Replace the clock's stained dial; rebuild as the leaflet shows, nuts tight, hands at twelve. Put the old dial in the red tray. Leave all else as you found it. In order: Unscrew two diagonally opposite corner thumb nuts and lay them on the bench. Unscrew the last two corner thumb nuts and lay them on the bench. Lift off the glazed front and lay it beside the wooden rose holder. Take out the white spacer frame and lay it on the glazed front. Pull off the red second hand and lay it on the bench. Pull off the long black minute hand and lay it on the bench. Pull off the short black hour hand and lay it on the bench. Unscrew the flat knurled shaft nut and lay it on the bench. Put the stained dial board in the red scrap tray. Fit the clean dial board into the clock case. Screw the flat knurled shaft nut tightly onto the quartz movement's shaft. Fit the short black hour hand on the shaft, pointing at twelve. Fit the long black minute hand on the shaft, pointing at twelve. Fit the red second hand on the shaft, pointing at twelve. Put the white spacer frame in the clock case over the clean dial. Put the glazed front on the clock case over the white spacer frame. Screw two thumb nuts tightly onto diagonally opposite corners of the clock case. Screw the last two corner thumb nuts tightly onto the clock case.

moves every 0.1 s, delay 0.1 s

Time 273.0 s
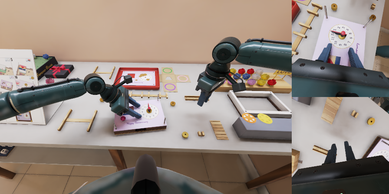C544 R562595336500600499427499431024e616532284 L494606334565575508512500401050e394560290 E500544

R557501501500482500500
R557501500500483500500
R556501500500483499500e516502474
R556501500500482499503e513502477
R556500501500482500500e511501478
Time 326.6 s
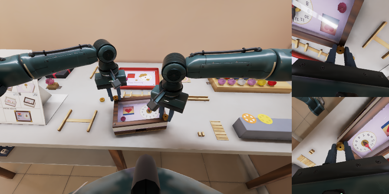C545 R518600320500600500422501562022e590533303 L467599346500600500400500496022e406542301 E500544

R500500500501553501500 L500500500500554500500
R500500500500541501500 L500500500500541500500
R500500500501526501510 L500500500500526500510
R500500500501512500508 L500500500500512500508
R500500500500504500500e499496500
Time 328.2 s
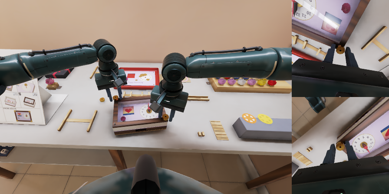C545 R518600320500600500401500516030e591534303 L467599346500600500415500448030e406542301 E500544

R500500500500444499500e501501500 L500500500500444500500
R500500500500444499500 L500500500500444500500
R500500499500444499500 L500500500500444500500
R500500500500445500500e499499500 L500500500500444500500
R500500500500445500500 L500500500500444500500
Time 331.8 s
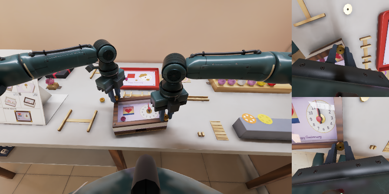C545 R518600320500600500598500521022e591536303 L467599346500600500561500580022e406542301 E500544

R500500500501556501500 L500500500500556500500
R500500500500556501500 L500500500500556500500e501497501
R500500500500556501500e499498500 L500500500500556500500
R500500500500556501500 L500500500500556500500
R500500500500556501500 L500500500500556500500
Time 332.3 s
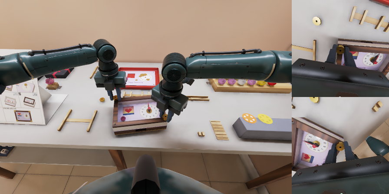C545 R518600320500600500568500427022e591535303 L467599346500600500599500488022e406541301 E500544

R500500500501556501500e499499500 L500500500500556500500
R500500500501556501500 L500500500500556500500
R500500500501556501500 L500500500500555500500
R500500500500556500500e500497500 L500500500500556500500e500498500
R500500500500556500500 L500500500500556500500
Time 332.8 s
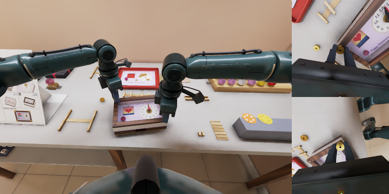C545 R518600320500600500472500404022e591535303 L467599346500600500542500409022e406542301 E500544

R500500500500555500500 L500500500500556500500
R500500500501556501500e499499500 L500500500500556500500
R500500500501556501500 L500500500500556500500
R500500500500556501500 L500500500500556500500
R500500500500556501500e499497500 L500500500500556500500e499498501
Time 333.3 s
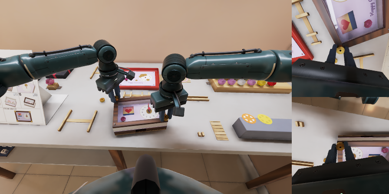C545 R518600320500600500403500474022e591534303 L467599346500600500443500418022e406542301 E500544

R500500500500556501500 L500500500500556500500
R500500500500556501500 L500500500500555500500
R500500500501556501500 L500500500500556500500
R500500500501556501500e499497500 L500500500500556500500e499498501
R500500500501553501500 L500500500500553500500
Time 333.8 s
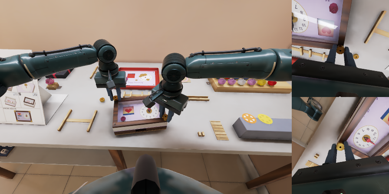C545 R518600320500600500428501570022e590534303 L467599346500600500400500506022e406542301 E500544

R500500500501541501500 L500500500500541500500
R500500500501526501510 L500500500500526500510
R500500500500512500508 L500500500500513500508
hold
hold
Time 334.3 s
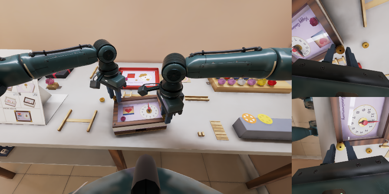C545 R518600320501600499474501597030e590533304 L467599346500600500418500557030e406542301 E500544

R500500500501500501500
hold
R500500501500500500500
hold
hold
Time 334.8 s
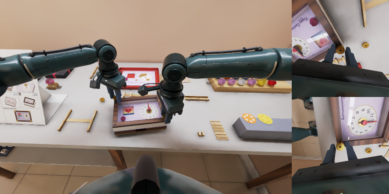C545 R518600320500600500474500597030e591533303 L467599346500600500418500557030e406542301 E500544

R500500499500477500500 L500500500500477500500
R500500499500454500500e500499500 L500500500500454500500e499498501
R500500500500445500500 L500500500500445500500
R500500501500445499500 L500499500500444500500
R500500500500444499500 L500500500500444500500e501499501
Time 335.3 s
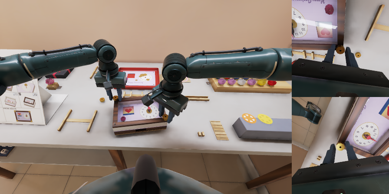C545 R518600320500600500422500563030e591533303 L467599346500600500400500497030e406542301 E500544

R500500500500444500500e499499500 L500500500500444500500
R500500500500444500500 L500500500500444500500
R500500500500444499500 L500500500500444500500
R500500500500444499500 L500501500500445500500
R500500500499445499500e500499500 L500500500500445500500e500499499
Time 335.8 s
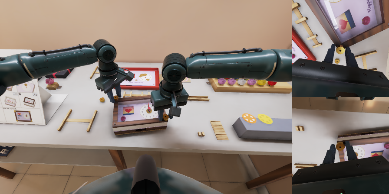C545 R518600320500600500410500456030e591534303 L467599346500600500461500408030e406542301 E500544

R501500500499445499500 L500500500500444500500
R500500500500444500500 L500500500500444500500
R500500500500444500500 L500500500500444500500e501498501
R500501500500444499500 L500500500500444500500
R500500500500444499500e500498500 L500499500500444500500
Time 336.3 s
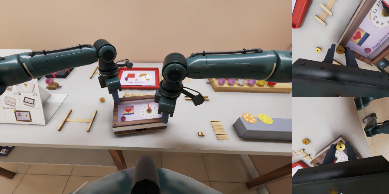C545 R518600320500600500481500402030e591535303 L467599346500600500550500413030e406541301 E500544

R500500500500444500500 L500500500500444500500
R500500500500444500500 L500500500500444500500e500499500
R500500500500444499500 L500500500500444500500
R500500500500444499500 L500500500500444499500
R500500500500444500500e500500500 L500501500500444499500e499500501
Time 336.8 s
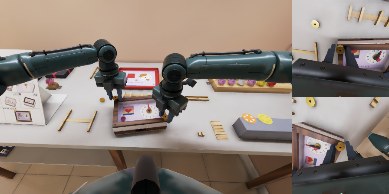C545 R518600320500600500575500434030e591535303 L467599346500600500600500499030e407542301 E500544

R500500500500444500500 L500500500500445500500
R500500500500444499500 L500499500500445500500
R500500500500445499500 L500500500500444500500e500500500
R500500500500445500500 L500501500500444500500
R500500500499444500500 L500500500500444500500
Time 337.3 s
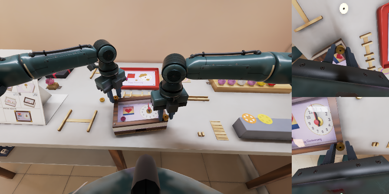C545 R518600320500600500595500530030e591536303 L467599346500600500553500585030e406542301 E500544

R500500500499447499500e499498500 L500500500500447500500e500499499
R500500500500459499500 L500500500500459500500
R500500500500474500500 L500499500500474500500
R500500500500488500500 L500499500500488500500
R500500500500496500500
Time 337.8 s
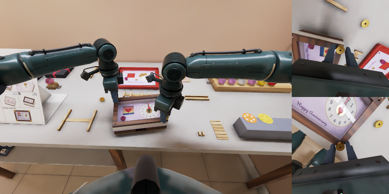C545 R518599320500600500551500586030e591535303 L467598346500600500483500598030e407541301 E500544

hold
R500500500500500500470 L500500500500500500470
hold
hold
hold
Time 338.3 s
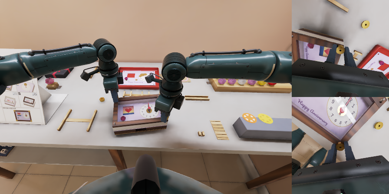C545 R518599320500600500549500587022e591535304 L467599346500600500481500598022e407541301 E500544

hold
hold
R500500500500523500500 L500500500500523500500
R500500500500546501500 L500500500500546500500e500498500
R500500500500555501500 L500500500500555500500
R500500500500556501500e499497500 L500500500500555500500
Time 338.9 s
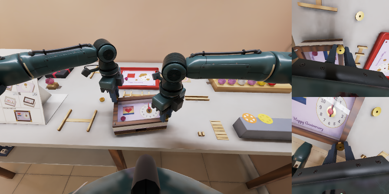C545 R518600320500600500581500558022e591536303 L467599346500600500524500597022e407542301 E500544

R500500500500556500500 L500500500500556500500
R500500500501556501500 L500500500500556500500
R500500500501556501500 L500500500500556500500e500500500
R500500500500556501500 L500500500500556500500
R500500500500556501500e499498500 L500500500500556500500
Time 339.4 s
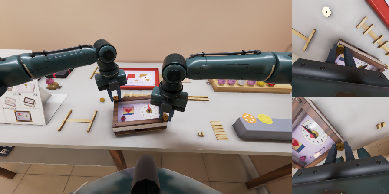C545 R518600320500600500592500460022e591536303 L467599346500600500596500529022e406542301 E500544

R500500500500556501500 L500500500500556500500e501498501
R500500500501556501500 L500500500500556500500
R500500500501556500500 L500500500500556500500
R500500500500556500500e500497500 L500500500500556500500
R500500500501556501500 L500500500500556500500
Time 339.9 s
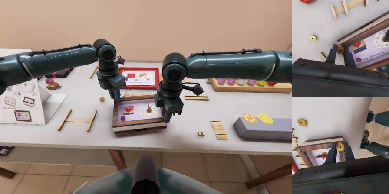C545 R518600320500600500513500401022e591535303 L467599346500600500574500433022e406542301 E500544

R500500500501556501500 L500500500500556500500e500498500
R500500500500556500500 L500500500500555500500
R500500500500556500500 L500500500500555500500
R500500500500555500500e500498500 L500500500500556500500
R500500500500556501500 L500500500500557500500
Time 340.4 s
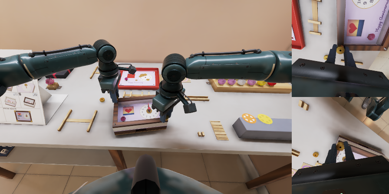C545 R518600320500600500416500446022e591535303 L467599346500600500471500404022e406542301 E500544

R500500500501556501500 L500500500500556500500e500499500
R500500500501556501500 L500500500500556500500
R500500500500556501500e499498500 L500500500500556500500
R500500500500556501500 L500500500500556500500
R500500500500556501500 L500500500500555500500e500499500
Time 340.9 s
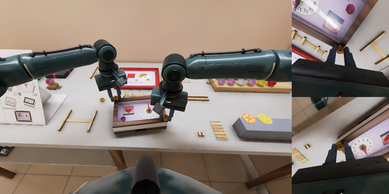C545 R518600320500600500411500545022e591534304 L467599346500600500403500476022e407542301 E500544

R500500500501556501500e501497499 L500500500500556500500
R500500500501553501500 L500500500500554500500
R500500500501540501500 L500500500500541500500e500498500
R500500500500526500510 L500500500500526500510
R500500500500513500508 L500500500500512500508
